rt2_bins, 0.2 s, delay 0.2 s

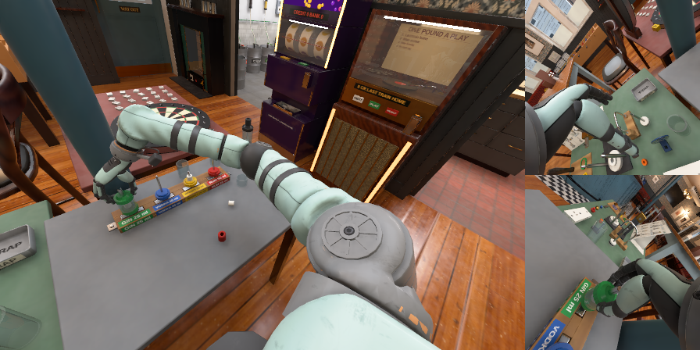R 584 -139 94, -1 -1 -100, 24 97 -2, 33, tips 12 15 104, 18 60 105, 3 60 105. L 515 205 284, 0 0 -100, -100 0 0, 81, tips 13 10 103, 18 -89 104, 3 -90 105. Base. Head -52 37. Camera 119 -70 514, 40 -63 -67, -78 -61 11

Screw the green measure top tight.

0 128 128 128 128 128 46 199 128 128 128 128 128 128 128 128 128 128 128 128 128 128 128 0 128 128 128 128 128 128 128 128 128 128 128 128 128 128
